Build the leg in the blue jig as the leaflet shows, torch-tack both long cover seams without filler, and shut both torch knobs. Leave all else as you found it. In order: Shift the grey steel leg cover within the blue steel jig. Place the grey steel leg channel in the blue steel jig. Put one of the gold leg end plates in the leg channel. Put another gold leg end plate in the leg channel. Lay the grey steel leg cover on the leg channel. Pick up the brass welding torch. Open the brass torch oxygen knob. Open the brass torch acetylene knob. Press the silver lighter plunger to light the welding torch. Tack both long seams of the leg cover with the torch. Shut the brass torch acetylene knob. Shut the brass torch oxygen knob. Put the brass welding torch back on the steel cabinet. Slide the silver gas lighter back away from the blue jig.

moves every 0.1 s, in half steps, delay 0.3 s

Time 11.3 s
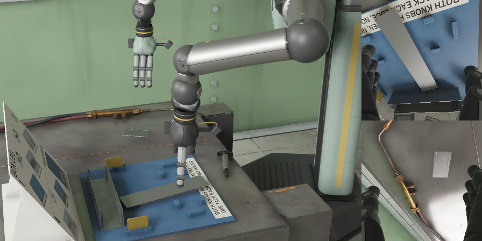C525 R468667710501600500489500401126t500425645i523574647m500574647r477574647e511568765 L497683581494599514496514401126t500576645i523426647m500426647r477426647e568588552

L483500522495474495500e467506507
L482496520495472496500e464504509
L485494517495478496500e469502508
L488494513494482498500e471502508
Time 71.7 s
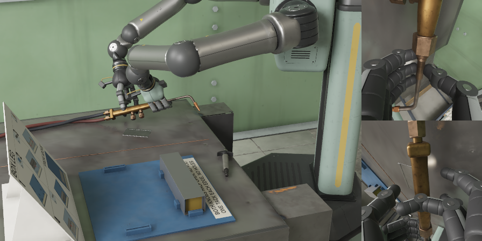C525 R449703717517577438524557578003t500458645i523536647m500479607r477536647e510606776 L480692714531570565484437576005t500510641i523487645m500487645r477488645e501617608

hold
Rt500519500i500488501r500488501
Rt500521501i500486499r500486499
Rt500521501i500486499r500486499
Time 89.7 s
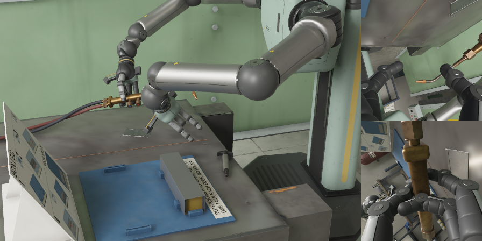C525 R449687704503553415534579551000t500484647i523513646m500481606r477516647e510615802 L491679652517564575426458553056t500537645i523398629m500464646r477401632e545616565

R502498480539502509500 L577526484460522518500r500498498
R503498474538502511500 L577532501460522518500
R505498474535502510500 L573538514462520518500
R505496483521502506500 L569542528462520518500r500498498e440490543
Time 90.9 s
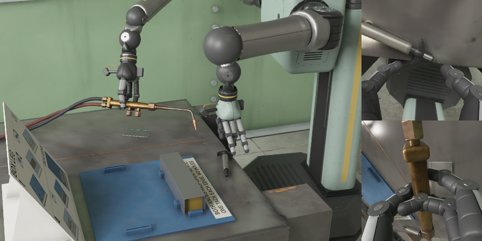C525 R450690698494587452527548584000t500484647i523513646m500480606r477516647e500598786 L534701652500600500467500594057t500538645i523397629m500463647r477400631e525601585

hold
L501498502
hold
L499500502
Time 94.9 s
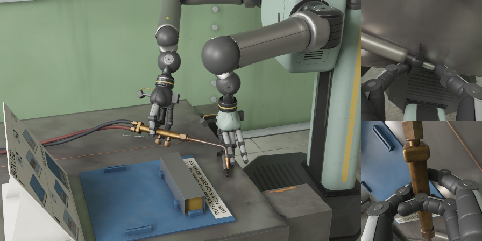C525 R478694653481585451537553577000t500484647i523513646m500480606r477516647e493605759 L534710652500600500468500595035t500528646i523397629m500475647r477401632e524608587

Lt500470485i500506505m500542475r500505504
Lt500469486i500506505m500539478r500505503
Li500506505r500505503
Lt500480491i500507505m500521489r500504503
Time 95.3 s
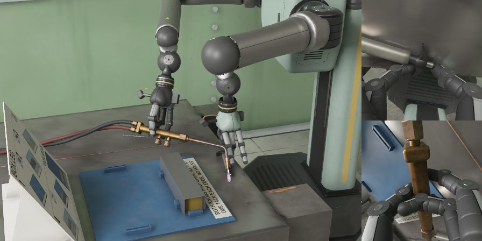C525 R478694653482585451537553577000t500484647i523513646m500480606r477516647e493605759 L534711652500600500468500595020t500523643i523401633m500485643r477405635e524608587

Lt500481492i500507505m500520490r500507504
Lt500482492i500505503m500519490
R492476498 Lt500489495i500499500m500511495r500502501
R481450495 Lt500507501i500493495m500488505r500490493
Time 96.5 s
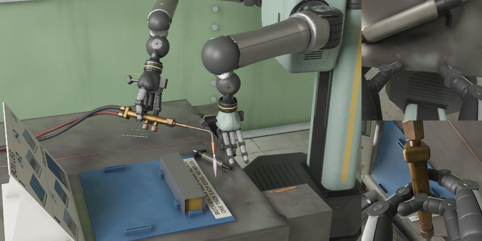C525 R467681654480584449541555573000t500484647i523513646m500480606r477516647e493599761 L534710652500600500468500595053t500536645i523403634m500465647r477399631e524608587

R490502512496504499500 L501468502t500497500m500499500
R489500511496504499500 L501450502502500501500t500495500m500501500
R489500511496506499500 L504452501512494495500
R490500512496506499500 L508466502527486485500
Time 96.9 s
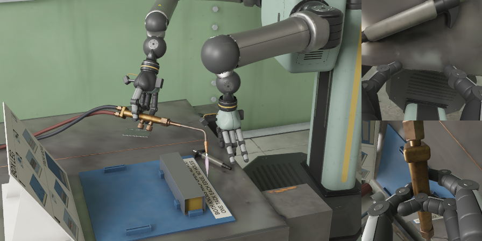C525 R464682656479582447544556570000t500484647i523513646m500480606r477516647e494601764 L534709652500600500468500595062t500542645i523398630m500463646r477399631e524607587

R492500508496504499500 L507478504536482481500
R492500508496504499500 L507482504541480480500
R490502512496506499500 L509482505541480480500
R490502512496506499500 L509484505541480480500
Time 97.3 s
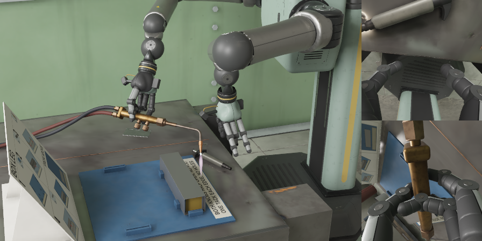C525 R462683658477581446547558566000t500484647i523513646m500480606r477516647e494602767 L535700653507599514462490592057t500538645i523397629m500463647r477399631e530603578

R489502509496504499500 L509484505541480480500
R492502508496504499500 L509484505541480480500
R493502509498504499500 L509484507539480480500
R493504510498504499500e501500504 L510484507539480480500
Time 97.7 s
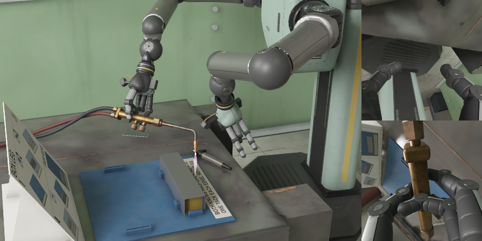C525 R459685660476580444550559563000t500484647i523513646m500480606r477516647e495604769 L537696655516588545446470578057t500538645i523397629m500464647r477399631e551607560

R493504510496506499500 L510484507541480480500
R493502510496506499500 L512486508541480478500
R496502507 L510486507539480480500
R497502503 L510486507539480480500
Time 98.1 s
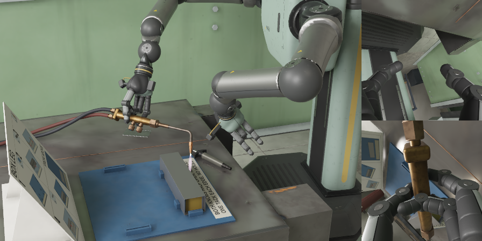C525 R457686661474579444553560560000t500484647i523513646m500480606r477516647e495605771 L538692656519567571430459558056t500538645i523397629m500464647r477399631e567612552

R502504501498500499500 L512484508541480480500
R502502501 L512484508541478480500
R501504502 L512486510541478480500e521520500
R499502502 L512486510538480482500
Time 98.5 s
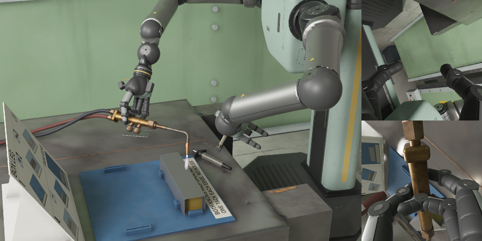C525 R456688662474578443554561558000t500484647i523513646m500480606r477516647e495607772 L540688658516539591416457533056t500538645i523397629m500464647r477399631e578616549

R501502502 L509490507526488489500
hold
hold
L499498502500500500500
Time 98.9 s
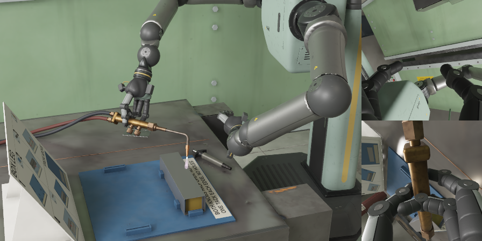C525 R456690662474578443554561558000t500484647i523513646m500480606r477516647e495608772 L543685660505510599407464508056t500538645i523397629m500464647r477399631e584621549

hold
L502498501
R501500496
R503508490
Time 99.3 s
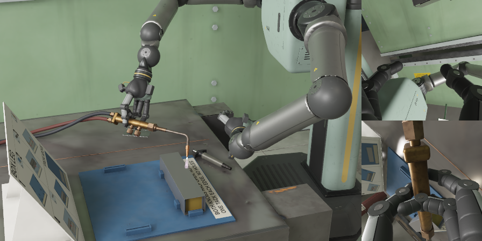C525 R456690662474578443554561558000t500484647i523513646m500480606r477516647e495608772 L542685660504508600407464507056t500538645i523397629m500464647r477399631e584622549

R503514488
R503514488
R502506492
R502500499
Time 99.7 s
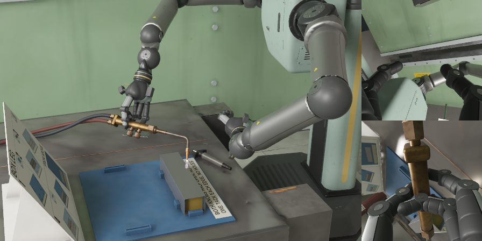C525 R456692661474578443554561558000t500484647i523513646m500480606r477516647e495609770 L543685660504508600407464507056t500538645i523397629m500464647r477399631e585622549

hold
hold
hold
hold
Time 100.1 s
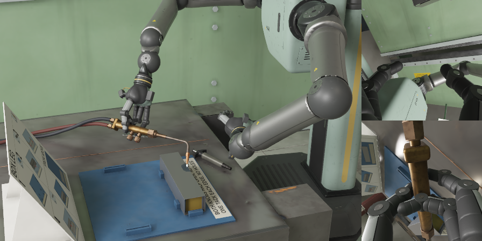C525 R456694659474578443554561558000t500484647i523513646m500480606r477516647e495611768 L543685660504508600407464507056t500538645i523397629m500464647r477399631e585622549

hold
hold
hold
hold
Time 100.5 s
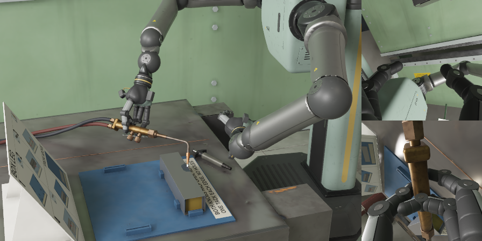C525 R456694659474578443554561558000t500484647i523513646m500480606r477516647e495611768 L543685660504508600407464507056t500538645i523397629m500464647r477399631e585622549

hold
hold
hold
hold
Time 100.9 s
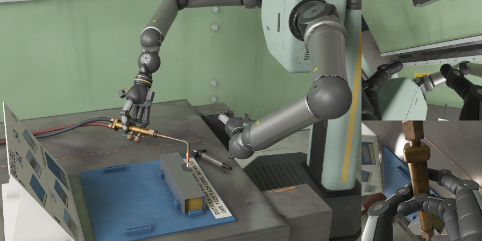C525 R456694659474578443554561558000t500484647i523513646m500480606r477516647e495611768 L543685660504508600407464507056t500538645i523397629m500464647r477399631e584622549

hold
hold
hold
hold
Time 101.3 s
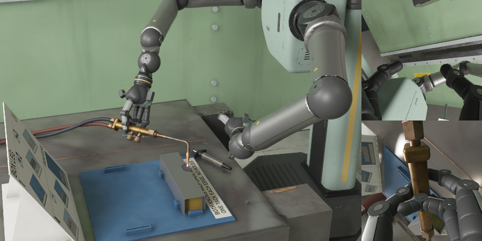C525 R456694659474578443554561558000t500484647i523513646m500480606r477516647e495611768 L543685660504508600407464507056t500538645i523397629m500464647r477399631e584622549

hold
hold
hold
hold
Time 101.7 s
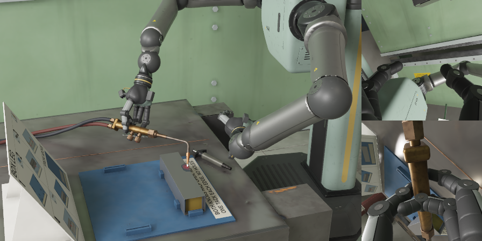C525 R456694659474578443554561558000t500484647i523513646m500480606r477516647e495611768 L543685660504508600407464507056t500538645i523397629m500464647r477399631e584622549

hold
hold
hold
hold
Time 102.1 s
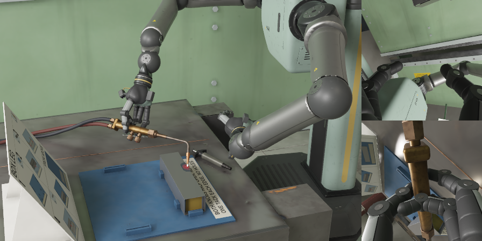C525 R456694659474578443554561558000t500484647i523513646m500480606r477516647e495611768 L543685660504508600407464507056t500538645i523397629m500464647r477399631e584622549

hold
hold
hold
hold
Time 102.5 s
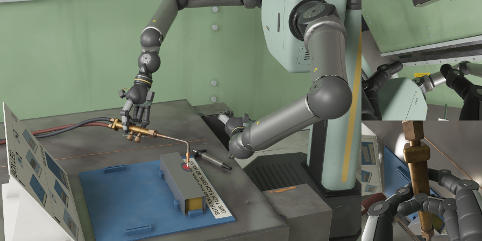C525 R456694659474578443554561558000t500484647i523513646m500480606r477516647e495611768 L543685660504508600407464507056t500538645i523397629m500464647r477399631e584622549

hold
hold
hold
hold
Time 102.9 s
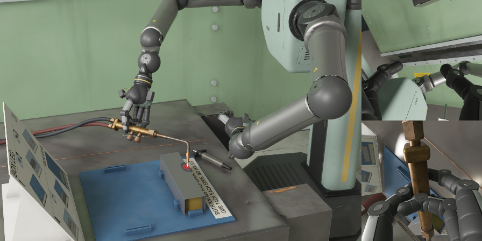C525 R456694659474578443554561558000t500484647i523513646m500480606r477516647e495611768 L543685660504508600407464507056t500538645i523397629m500464647r477399631e584622549

hold
hold
hold
hold
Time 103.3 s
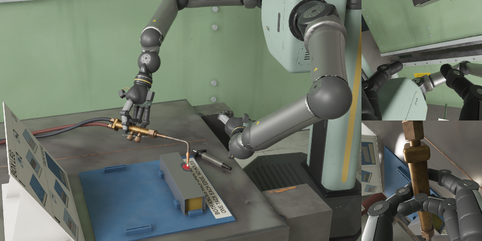C525 R456694659474578443554561558000t500484647i523513646m500480606r477516647e495611768 L543685660504508600407464507056t500538645i523397629m500464647r477399631e584622549

hold
hold
hold
hold
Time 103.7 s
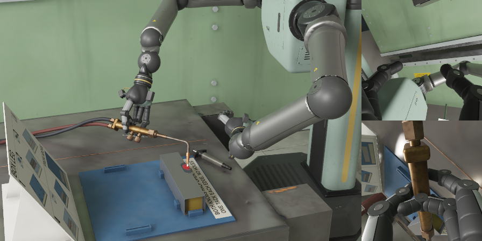C525 R456694659474578443554561558000t500484647i523513646m500480606r477516647e495611768 L543685660504508600407464507056t500538645i523397629m500464647r477399631e584622549

hold
hold
hold
hold
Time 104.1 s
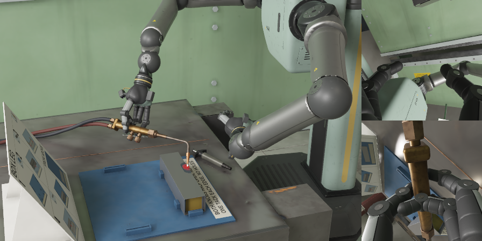C525 R456694659474578443554561558000t500484647i523513646m500480606r477516647e495611768 L543685660504508600407464507056t500538645i523397629m500464647r477399631e584622549

hold
hold
hold
hold
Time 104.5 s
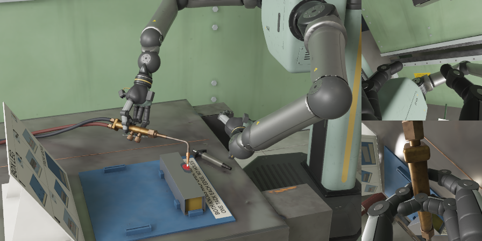C525 R456694659474578443554561558000t500484647i523513646m500480606r477516647e495611768 L543685660504508600407464507056t500538645i523397629m500464647r477399631e584622549

hold
hold
hold
hold
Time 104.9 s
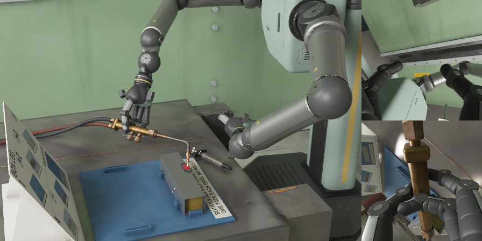C525 R456694659474578443554561558000t500484647i523513646m500480606r477516647e495611768 L543685660504508600407464507056t500538645i523397629m500464647r477399631e584622549

hold
R503448511
R499412518
R474434509
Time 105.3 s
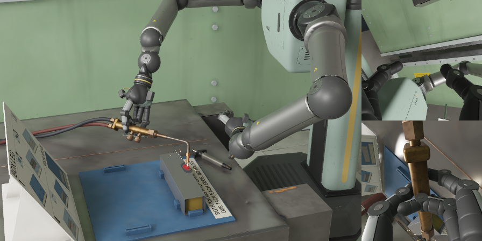C525 R456694659474578443554561558000t500484647i523513646m500480606r477516647e495611768 L543685660504508600407464507056t500538645i523397629m500464647r477399631e584622549

R454486500
R441510494
R445514495
R468522497
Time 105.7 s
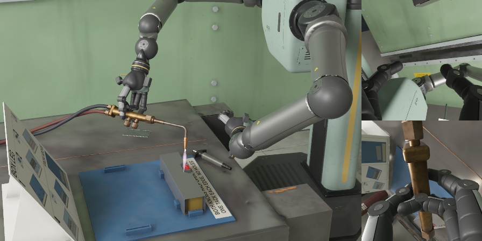C525 R453683661474578443554561558000t500484647i523513646m500480606r477516647e495605771 L543684660504508600407464507056t500538645i523397629m500464647r477399631e584622549

R490528499
R498518501
hold
R501494502
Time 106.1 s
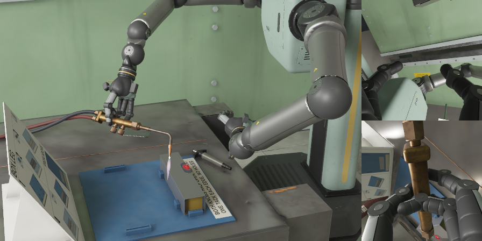C525 R443688659474578443554561558000t500484647i523513646m500480606r477516647e494608765 L543685660504508600407464507056t500538645i523397629m500464647r477399631e584622549

hold
hold
R504502495
R504508487
